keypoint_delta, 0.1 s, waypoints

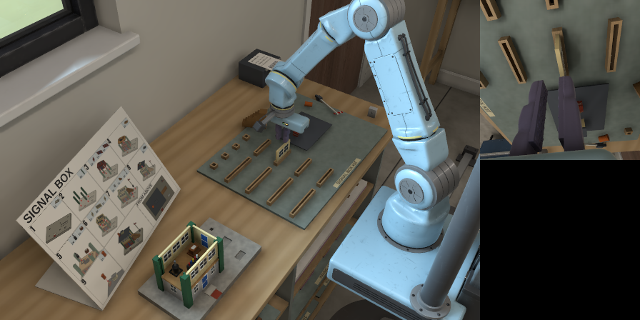R 113 947 1130, 0 100 0, -83 0 56, 13. Base. Camera 1062, 0 68 73, 100 0 0

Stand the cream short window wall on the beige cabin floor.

R507515514500500499502500502 B500499500
